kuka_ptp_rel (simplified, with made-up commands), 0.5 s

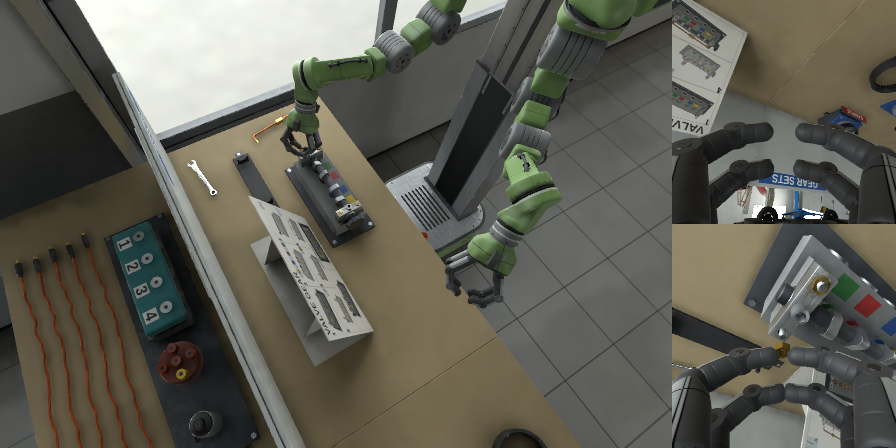R joints -4 12 53 43 46 -111 -82, 655 -108 150, 27 20 -94, -56 83 1, 7, tips 19 -12 131, 18 11 131, -18 6 130, -18 -6 130. L joints 36 -3 81 48 39 -103 -60, 585 520 328, 60 28 -75, -50 86 -7, 17, tips 19 17 131, 18 -17 131, -18 -16 130, -18 17 131. Torso joints 743. Base. Camera 960 580 1119, -26 -38 -89, -86 50 3

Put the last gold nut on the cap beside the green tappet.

R: PTP_REL {A1 0.07, A2 0.49, A3 -1.10, A4 -0.38, A5 -0.62, A6 1.28, A7 -0.86}
R: GRIP(0.0)
R: SET_index({index_x 0.0, index_y 1.6, index_z 1.3})
R: SET_middle({middle_x 0.0, middle_y -0.1, middle_z 0.2})
L: PTP_REL {A1 -0.09, A2 0.24, A3 -0.19, A4 -0.17, A5 -0.13, A6 0.11, A7 -0.01}
L: GRIP(17.9)
